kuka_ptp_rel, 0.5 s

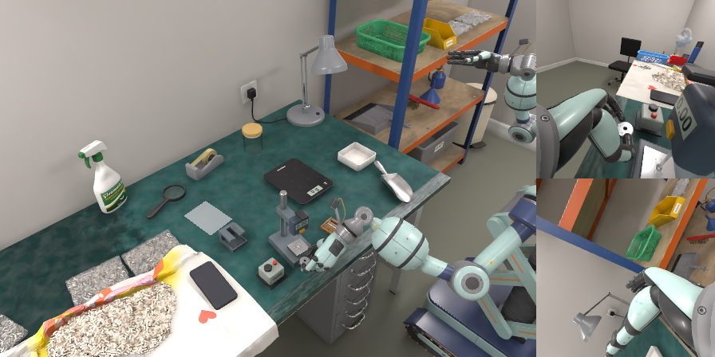R joints 48 14 -18 134 16 -90 125, 555 -90 377, 61 79 4, 77 -58 -26, 96, tips 15 -12 123, 21 106 124, 4 106 125, -13 107 122. L joints 7 51 21 90 2 -83 111, 464 756 55, 58 31 -75, 46 -89 0, 14, tips 18 -26 107, 18 -66 108, 6 -45 65, -10 -42 57. Torso joints 259. Camera -94 1339 1072, 58 -48 -65, -66 -75 -4

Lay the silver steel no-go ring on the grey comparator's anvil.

R: PTP_REL {A1 -0.05, A2 0.01, A3 -0.02, A4 0.09, A5 -0.04, A6 -0.01, A7 0.01}
L: PTP_REL {A1 6.36, A2 -1.83, A3 -6.68, A4 2.22, A5 -3.97, A6 -7.51, A7 2.98}
L: GRIP(0.0)
L: SET_thumb({thumb_x -0.5, thumb_y 3.6, thumb_z 0.8})
L: SET_index({index_x -0.6, index_y -2.3, index_z 0.4})
L: SET_middle({middle_x 0.0, middle_y -0.1, middle_z -0.9})
L: SET_ring({ring_x -1.0, ring_y -1.0, ring_z -0.9})
